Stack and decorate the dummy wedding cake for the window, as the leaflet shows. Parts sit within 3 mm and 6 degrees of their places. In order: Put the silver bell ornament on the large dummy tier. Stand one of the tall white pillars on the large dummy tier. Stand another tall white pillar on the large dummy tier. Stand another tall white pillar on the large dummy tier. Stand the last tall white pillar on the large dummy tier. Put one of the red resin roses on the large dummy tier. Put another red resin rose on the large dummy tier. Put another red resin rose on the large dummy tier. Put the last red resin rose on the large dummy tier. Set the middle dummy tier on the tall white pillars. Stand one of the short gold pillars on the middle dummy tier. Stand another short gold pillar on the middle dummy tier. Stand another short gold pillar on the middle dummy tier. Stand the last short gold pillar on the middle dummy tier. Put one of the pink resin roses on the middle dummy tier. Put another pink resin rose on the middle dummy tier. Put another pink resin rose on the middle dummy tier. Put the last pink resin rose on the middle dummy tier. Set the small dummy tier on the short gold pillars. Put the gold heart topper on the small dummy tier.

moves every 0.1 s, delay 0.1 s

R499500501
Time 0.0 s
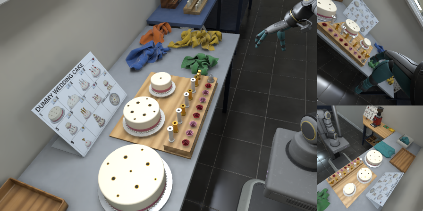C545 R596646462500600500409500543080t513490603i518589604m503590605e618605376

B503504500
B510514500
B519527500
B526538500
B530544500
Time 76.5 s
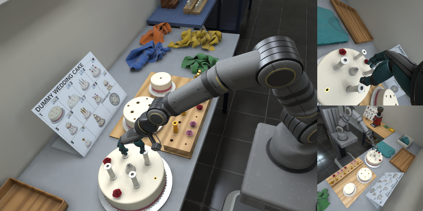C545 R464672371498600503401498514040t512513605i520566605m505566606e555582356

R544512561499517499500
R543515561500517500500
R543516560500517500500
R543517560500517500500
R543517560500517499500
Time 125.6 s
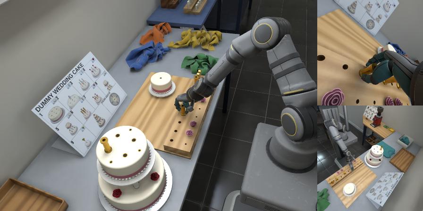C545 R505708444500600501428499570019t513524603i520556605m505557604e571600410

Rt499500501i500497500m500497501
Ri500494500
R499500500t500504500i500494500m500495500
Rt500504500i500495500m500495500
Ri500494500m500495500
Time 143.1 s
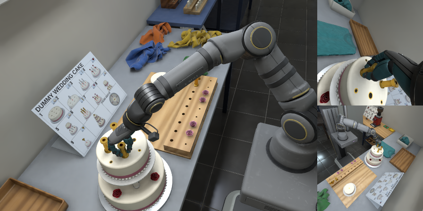C545 R456656356498600502402498481013t512526605i520550605m505554606e553593393

R500496501t500498500i500503500m500503500
R500483501t500491499i500509500m500508499
R501467502t500489499i500512500m500510499
R504456506500501500500i500509500m500507500
R507454514500503500500t501495500
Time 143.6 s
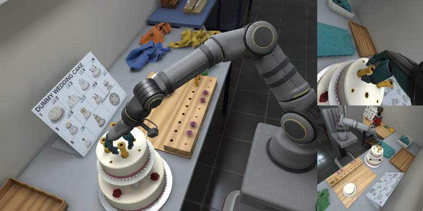C545 R456651357498600502402498481032t512517605i520561605m505563605e554593393

R515468530500507500500
R521485546500510500500
R527504558500513500500e539487511
R529516563500514500500t500501500e540489510
R531523565500515500500e539491508
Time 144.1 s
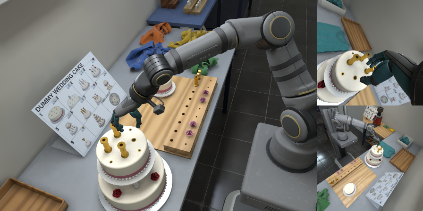C545 R465643374498600503400498494037t513514605i520563605m505564605e567588396

R531525565499515499500e536494507
R531526565499515499500
R531526565499515499500
R530526565500515500500
R530526565500515500500
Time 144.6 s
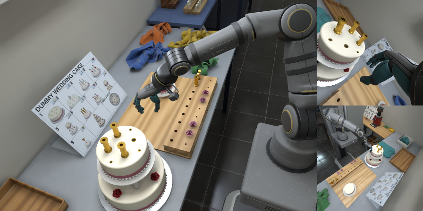C545 R478653399498600502401498515036t513515605i520563605m505564605e581586399

R530526565500515500500e520502505
R531526565500515500500e517503505
R531526565500515500500e514504506
R531526564500515499500e512506508
R530526565500515499500e510508510
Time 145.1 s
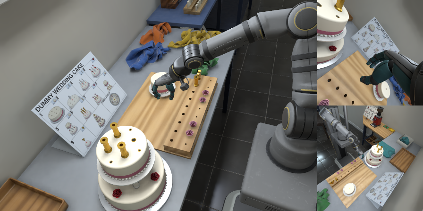C545 R491664424499600502406498535036t513515605i520563605m505564605e588588401

R530526565500515500500e508510512
R530526565500514500500e507512514
R531526565500515500500
R531527564500515500500
R530526564500515500500
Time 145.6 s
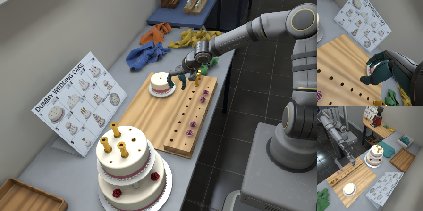C545 R503673447499600501414499552036t513515605i520563605m505564605e591592406

R530526565500515500500
R530526565500515500500
R530526565500515499500
R530527564500515499500
R530529562500514500500
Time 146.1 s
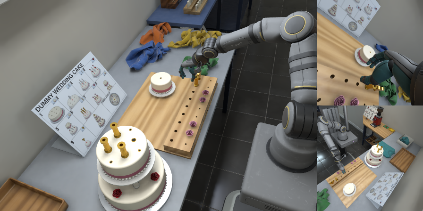C545 R516684473499600500427499568036t513515605i520563605m505564605e593601414

R528532558500513500500e496534518
R522539545500510500500
R513545530501507500500
R506545516501504500500
R502539507t500503500i500498500m500497500
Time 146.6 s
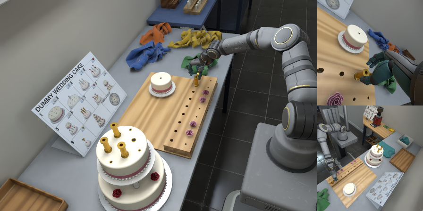C545 R526700492499600500438499579036t513515605i520563605m505564605e591617422

R501528503i500499500m500499499
R500518501t500507499i499497500m500497499
R500510500t500503500i500496500m500496500
Rt500504499i500499500m500498500
Rt499500500i500499500
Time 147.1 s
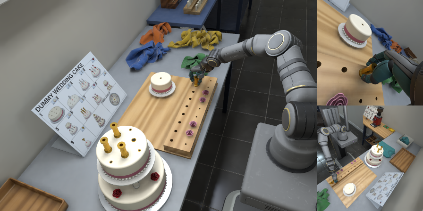C545 R526708493499600501439499579027t513520604i520560605m505560605e589621423

Rt500502500i500499500m500499500
Rt500506499i500496500m500497500
Rt500501500i500499500m500499500
Rt500497500
hold
R499500499
